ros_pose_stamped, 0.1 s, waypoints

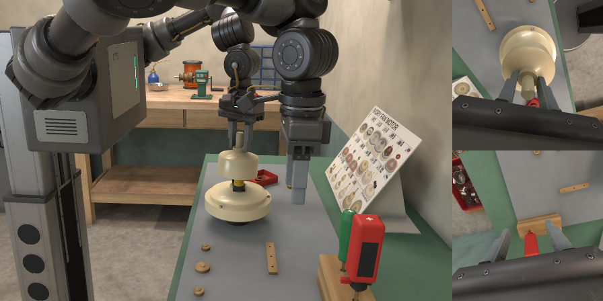R 530 -376 287, 0 0 -100, -4 100 0, 64. L 425 2 233, 0 0 -100, -84 54 0, 35. Base. Camera 463 -956 539, -7 95 -32, 100 8 2
right_pose: {position: {x: 0.5302, y: -0.3759, z: 0.2874}, orientation: {x: 0.020, y: -1.000, z: 0.002, w: 0.000}}
right_gripper: {position: 0.0638}
left_pose: {position: {x: 0.4251, y: 0.0019, z: 0.2325}, orientation: {x: 0.480, y: -0.877, z: -0.001, w: 0.000}}
left_gripper: {position: 0.0348}
base: {forward: 0.0000, left: 0.0000, turn_left: 0.000}

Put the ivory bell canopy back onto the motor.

right_pose: {position: {x: 0.5305, y: -0.3761, z: 0.2879}, orientation: {x: 0.020, y: -1.000, z: 0.002, w: 0.001}}
right_gripper: {position: 0.0644}
left_pose: {position: {x: 0.4254, y: 0.0017, z: 0.2030}, orientation: {x: 0.485, y: -0.875, z: 0.001, w: -0.002}}
left_gripper: {position: 0.0253}
